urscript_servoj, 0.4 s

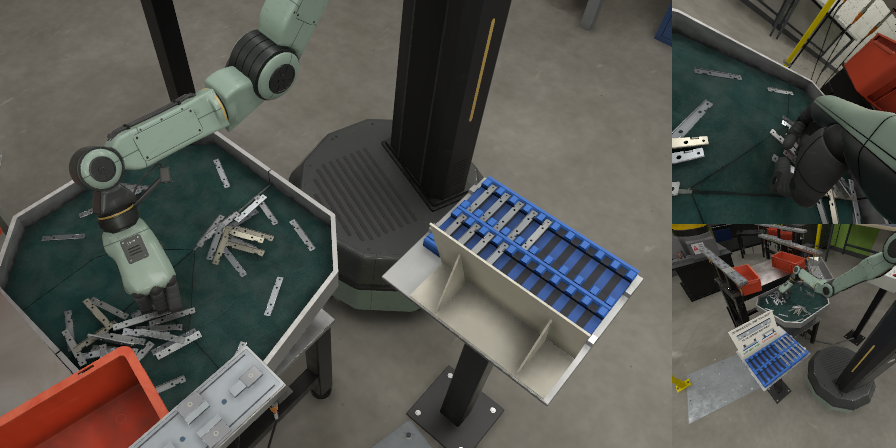R joints -16 35 59 37 -85 -76, 645 293 17, 0 3 -100, -3 100 3, 5, tips 22 39 129, 24 74 131, 8 52 89, -13 48 80. Torso joints 452. Base. Camera 620 923 1010, -26 -52 -81, -89 45 -1
servoj([-0.2718, 0.6192, 1.0379, 0.6541, -1.4867, -1.3291])
rq_move(243)
set_thumb([0.022, 0.039, 0.129])
set_index([0.024, 0.074, 0.131])
set_middle([0.008, 0.052, 0.089])
set_ring([-0.013, 0.048, 0.080])
set_torso([0.452])
set_base([0.000, 0.000, 0.0000])

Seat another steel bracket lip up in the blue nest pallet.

servoj([-0.2713, 0.6164, 0.9795, 0.6619, -1.4406, -1.3650])
rq_move(242)
set_thumb([0.022, 0.038, 0.129])
set_middle([0.008, 0.052, 0.090])
set_base([0.000, 0.000, 0.0002])
